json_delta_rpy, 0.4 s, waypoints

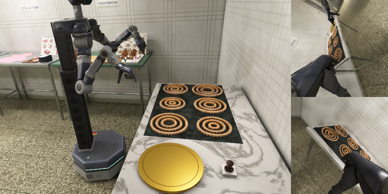R 353 -343 157, 0 0 -100, 100 0 0, 72, tips 15 -12 123, 15 105 124, 6 44 75, -10 40 66, -21 38 60. L 501 191 223, 45 0 -89, 0 100 0, 72, tips 15 12 123, 15 -105 124, 6 -43 75, -10 -40 66, -21 -38 60. Base. Camera 410 -1570 617, 4 90 -43, 100 -7 -5

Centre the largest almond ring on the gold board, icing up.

{"right": {"position": {"x": 0.5, "y": 0.5, "z": -67.8}, "grip": 0.74, "thumb": {"thumb_x": -0.2, "thumb_y": 0.3, "thumb_z": 0.1}, "index": {"index_x": 0.8, "index_y": 0.5, "index_z": 0.4}, "middle": {"middle_x": 0.1, "middle_y": 0.3, "middle_z": 0.2}, "ring": {"ring_x": 0.0, "ring_y": 0.1, "ring_z": -0.2}, "little": {"little_x": -0.2, "little_y": 0.1, "little_z": -0.4}}, "left": {"position": {"x": 0.0, "y": -0.4, "z": -67.3}, "grip": 0.74, "thumb": {"thumb_x": -0.1, "thumb_y": -0.3, "thumb_z": 0.1}, "index": {"index_x": 0.8, "index_y": -0.5, "index_z": 0.4}, "middle": {"middle_x": 0.0, "middle_y": -0.4, "middle_z": 0.1}, "ring": {"ring_x": 0.0, "ring_y": -0.1, "ring_z": -0.3}, "little": {"little_x": 0.7, "little_y": -0.1, "little_z": -0.5}}}
